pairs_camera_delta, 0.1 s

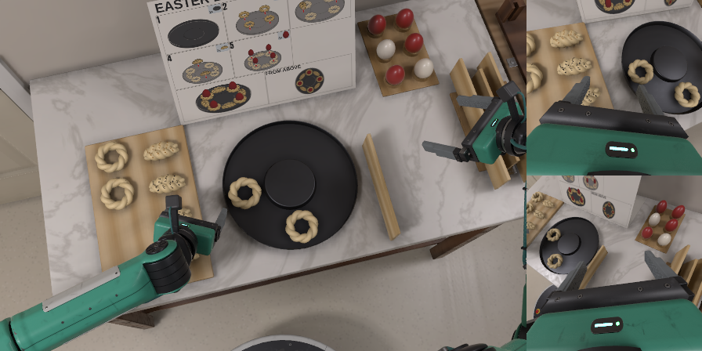R 349 -98 1019, -57 -22 79, 62 -74 24, 110. L -130 70 1104, 17 -42 89, 97 22 -9, 88. Base. Camera 1149, -1 -32 -95

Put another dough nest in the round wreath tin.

R: position x=+0 y=+0 z=+0 | L: position x=-57 y=-9 z=+1 rotation rx=+1.9 ry=+0.5 rz=-0.2 | base forward=+0 left=+0 turn_left=+0.0
